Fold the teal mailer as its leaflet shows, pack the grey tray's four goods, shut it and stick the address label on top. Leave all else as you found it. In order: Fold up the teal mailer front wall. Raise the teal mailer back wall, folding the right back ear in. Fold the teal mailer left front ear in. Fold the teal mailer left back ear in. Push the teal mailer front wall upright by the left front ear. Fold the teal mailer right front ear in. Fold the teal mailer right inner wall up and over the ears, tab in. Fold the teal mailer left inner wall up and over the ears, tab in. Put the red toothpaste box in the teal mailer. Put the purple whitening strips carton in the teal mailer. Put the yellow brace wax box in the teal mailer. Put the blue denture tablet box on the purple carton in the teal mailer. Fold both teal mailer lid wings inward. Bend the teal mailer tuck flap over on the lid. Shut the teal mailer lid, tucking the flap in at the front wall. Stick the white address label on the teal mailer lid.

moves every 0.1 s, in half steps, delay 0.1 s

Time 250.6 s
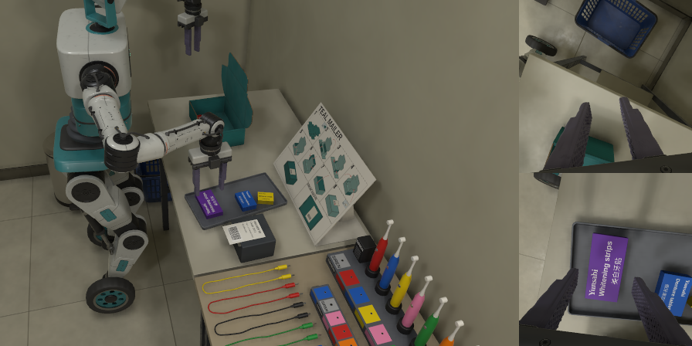C541 R489782549500600500590500543074e436703497 L456748726500600500561500579039e390692759

R499562498
R500550500499498498497
R500532500e509498504
R500516500500500500500
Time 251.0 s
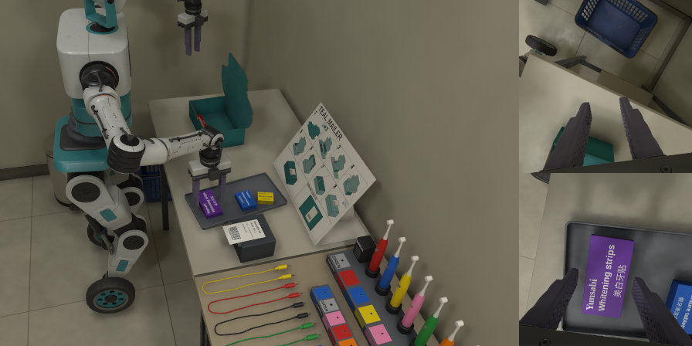C541 R488794549500600500590500544074e439704498 L456748726500600500561500579039e390692760

R500508500
R500504500500500500497
R500502500
R500502500500500500497
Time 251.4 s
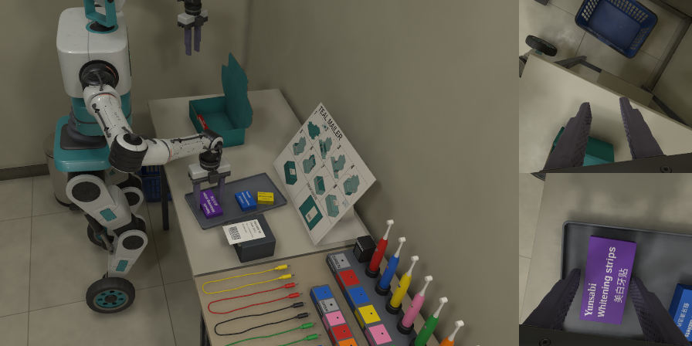C541 R489796549500600500590500543068e439703498 L456749726500600500561500579039e390692760

R500502500
R500502500500500500497
hold
R500500500500500500497
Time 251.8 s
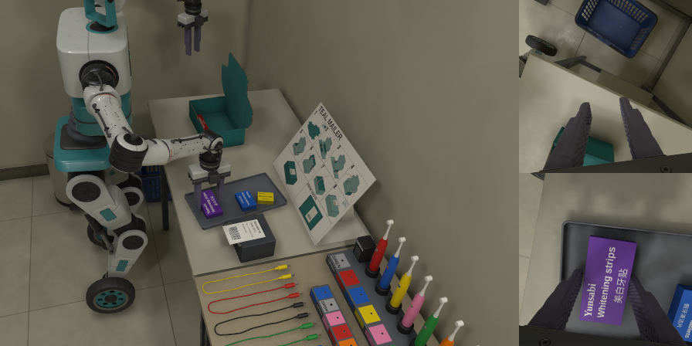C541 R489796549500600500590500543062e439703498 L456749726500600500561500579039e390692760

hold
R500500500500500500497
hold
R500500500500500500497
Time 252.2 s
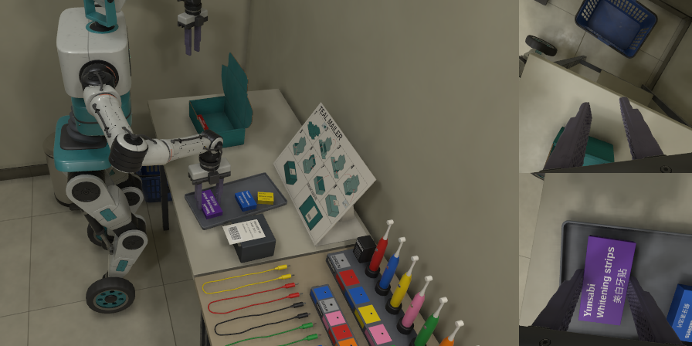C541 R489796549500600500590500543057e439703498 L456748726500600500561500579039e390692760

R500502500
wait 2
R500458500
R500412500
R501392502
R500398504
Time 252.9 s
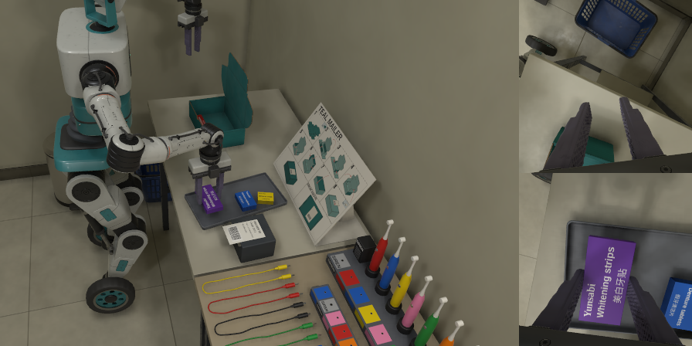C541 R489784549500600500590500543057e436702497 L456749726500600500561500579039e390692760

R500418523500496500500
R500440542501488502500
R503468554501476502500e541480524
R505490561500468500500e546478528
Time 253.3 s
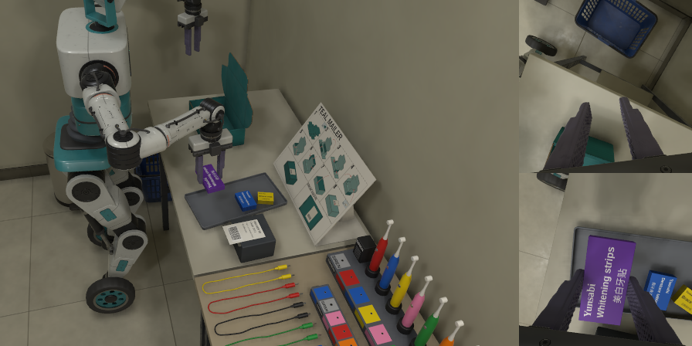C541 R489768555500600500587499549057e441699499 L456749726500600500561500579039e390692760

R504498571500464500500
R502500579500462500500
R502500583500462500500
R503500585500464500500
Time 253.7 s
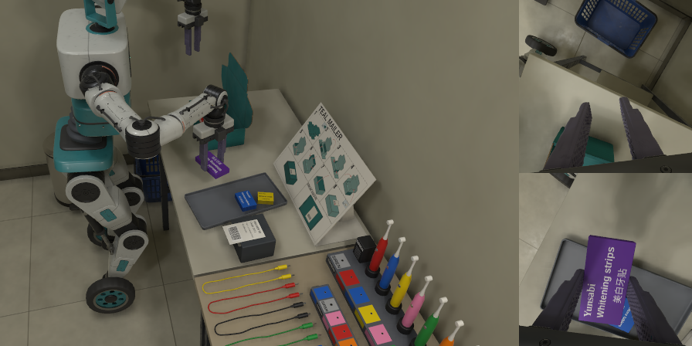C541 R490767571500600500570500571057e453695508 L456748726500600500561500579039e390692759

R502500583500464500500
R502500583502462499500
R502500583503462501500e548488562
R505500584501464502500e547482572
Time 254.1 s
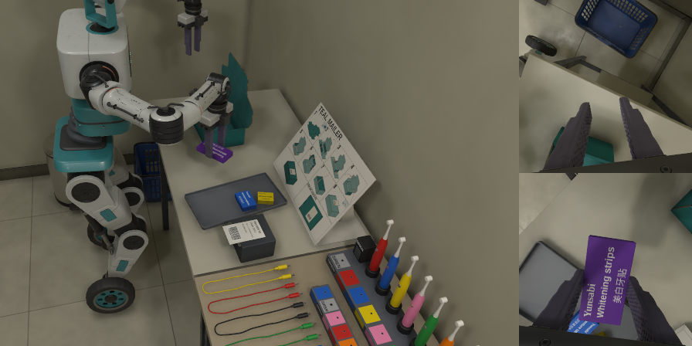C541 R490767590500600500547500588057e466692522 L456748726500600500561500579039e390692759

R505500584500464500500
R503500585502464499500
R502500583502462499500
R502500583502462499500
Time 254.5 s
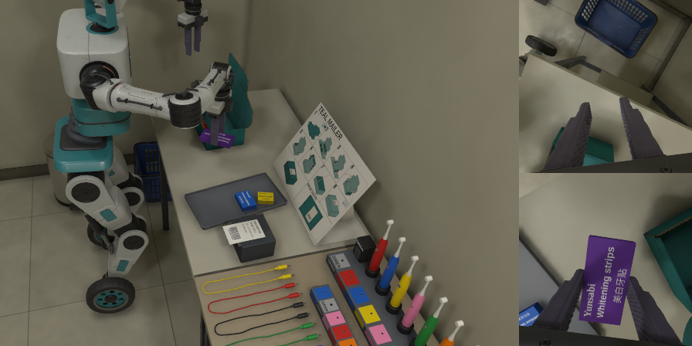C541 R491767608500600500521500598057e475691538 L456749726500600500561500579039e390692759

R502500583502464499500
R505498584502464499500
R504500582500462500500e515498578
R503500581500462500500
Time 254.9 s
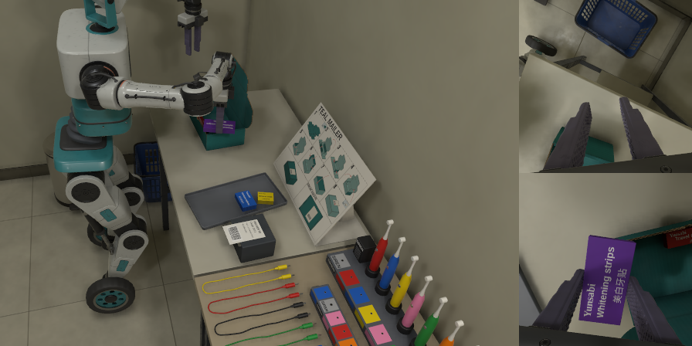C541 R492767627500600500492500600057e480691556 L456748726500600500561500579039e390692759

R504498571502464499500
R503502557502466499500
R501516551502476499500
R502530548502486499500
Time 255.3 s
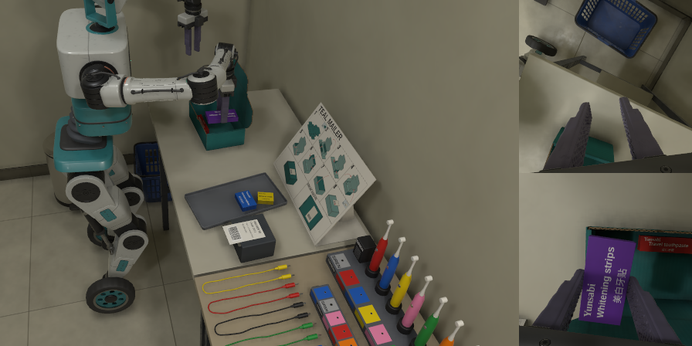C541 R493768642500600500466500594057e481693569 L456748726500600500561500579039e390692759

R503522531
hold
hold
R500500500500500500500
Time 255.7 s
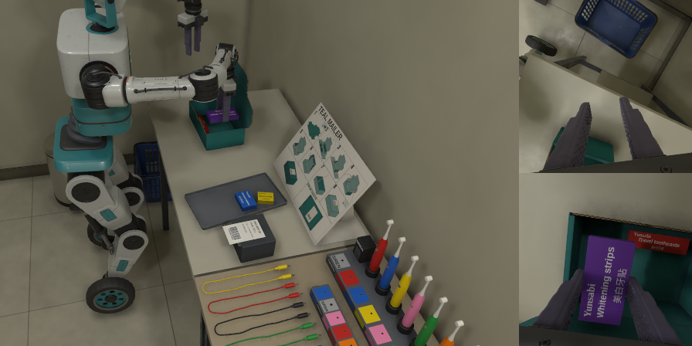C541 R493772647500600500462500593057e481695573 L456749726500600500561500579039e390692760

R500500500
R500506500
R502532499
R502560499e501524506
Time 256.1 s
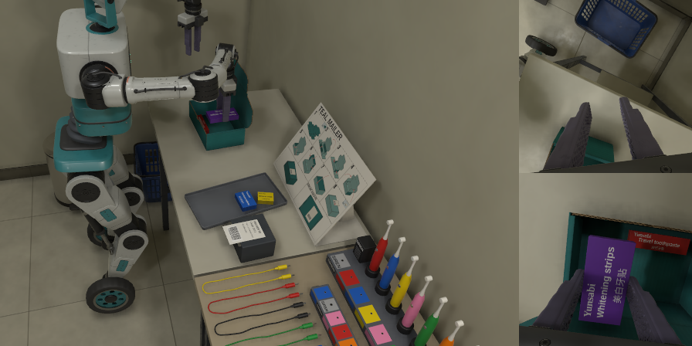C541 R493773647500600500462500593057e481697574 L456748726500600500561500579039e390692759

R500574500
R500570500
R500562500
R500552500
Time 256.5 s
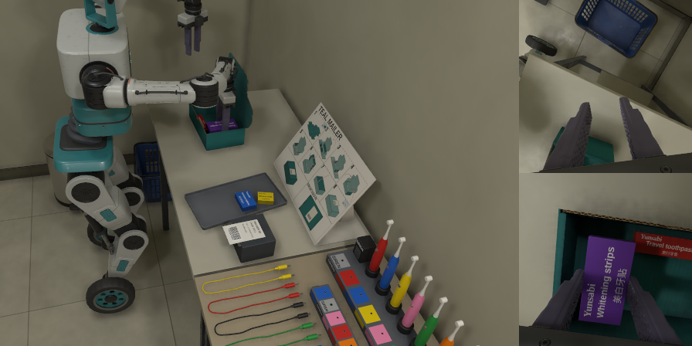C541 R493788647500600500462500593057e481704575 L456749726500600500561500579039e390692759

R500540500
R500528500
R500514500
hold
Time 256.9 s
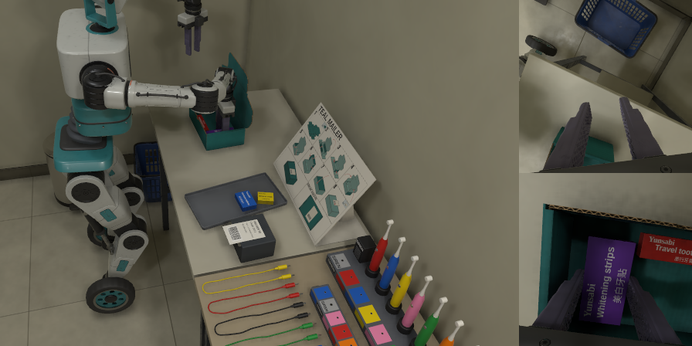C541 R493796647500600500462500593057e481708576 L456748726500600500561500579039e390692759

hold
R500498500500500500513
hold
R500496500
R500490500
R500468500
